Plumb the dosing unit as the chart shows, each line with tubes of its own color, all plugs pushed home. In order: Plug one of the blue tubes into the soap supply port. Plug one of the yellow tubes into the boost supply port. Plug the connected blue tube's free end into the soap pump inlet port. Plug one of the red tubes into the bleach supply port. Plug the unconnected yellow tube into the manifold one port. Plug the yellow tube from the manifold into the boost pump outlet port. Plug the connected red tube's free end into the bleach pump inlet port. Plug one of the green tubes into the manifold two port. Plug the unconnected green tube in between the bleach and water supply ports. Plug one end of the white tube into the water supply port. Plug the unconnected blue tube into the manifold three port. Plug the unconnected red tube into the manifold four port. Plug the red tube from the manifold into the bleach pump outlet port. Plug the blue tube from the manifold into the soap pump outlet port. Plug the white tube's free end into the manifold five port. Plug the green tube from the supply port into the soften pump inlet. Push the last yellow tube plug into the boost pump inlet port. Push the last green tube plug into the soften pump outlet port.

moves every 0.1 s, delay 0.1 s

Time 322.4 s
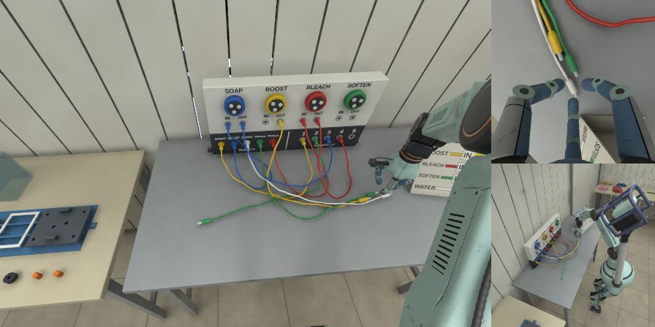C549 R616658360501600500557499582030t500477647i520511646m481511647e580541302 E494549

hold
hold
R507503497500502501500
R514506494500504501500
R515513494499507501500
R511518496499510500500
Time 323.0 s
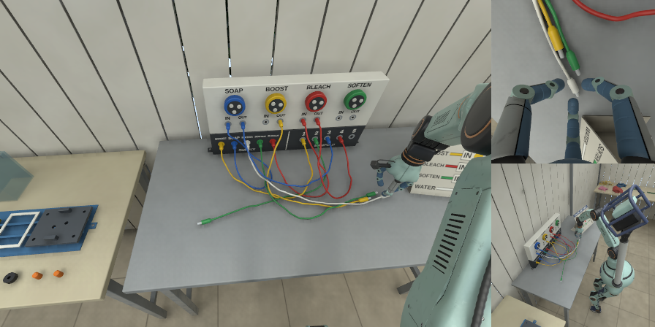C549 R619660359500600500558500581030t500477647i520511646m481511647e582542302 E494549

R506519498500508500500
R502517499500504500500
R500510500
hold
hold
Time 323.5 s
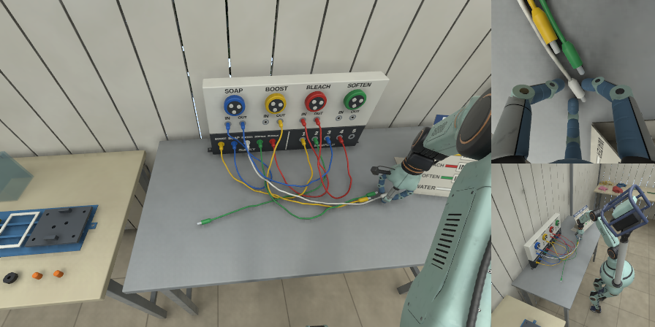C549 R622668358499600499567501575030t500477647i520511646m481511647e586547305 E494549

hold
R500501500t500505500i496498500m504497500
hold
R500502500t500505500i496498500m504497500
R500502500t500505500i496498500m505498500
R501502500t500505500i499500500m501500500
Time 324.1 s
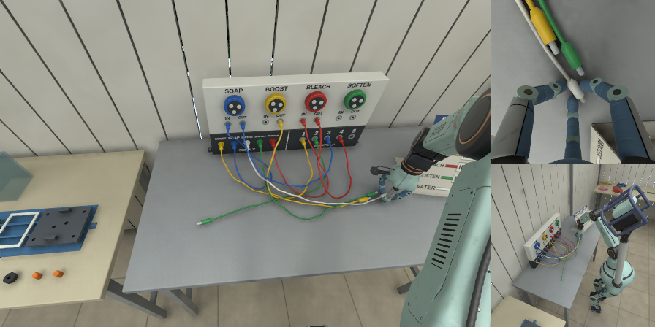C549 R622668358499600499567501575022t500481647i517510647m483509647e586547305 E494549

R501502499t500502499i497498499m503499499
R503502494t500504497i492496496m507496496
R505502489500501500500t500507496i488493494m511494494
R505501483500505500500i488493494
R505501480500510500500t500507497i489493495m508498497
